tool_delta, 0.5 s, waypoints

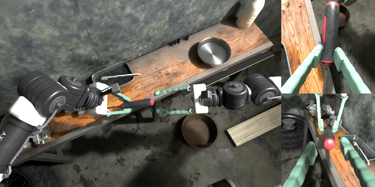R 33 663 226, -98 20 -1, -9 -38 92, 48. L -91 683 223, 53 84 12, 3 13 -99, 22. Camera 805, -5 93 37, 100 5 0

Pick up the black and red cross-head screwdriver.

R496502560505502500500 L500500500500500500478
